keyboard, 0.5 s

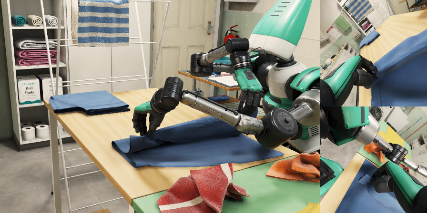R 315 351 1164, -7 99 14, 42 15 -89, 0, tips 18 49 121, 17 62 127, 4 53 124, -12 51 122, -28 52 109. L -17 398 1030, -11 98 19, 46 22 -86, 0, tips 13 -50 120, 24 -55 125, 4 -58 126, -12 -51 122, -28 -53 109. Base. Camera 478, 1 29 96, 100 -3 0

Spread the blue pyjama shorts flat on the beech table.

R> d21 f38 s33 i6 j3 L> d7 f18 s13 i5 e4 j3
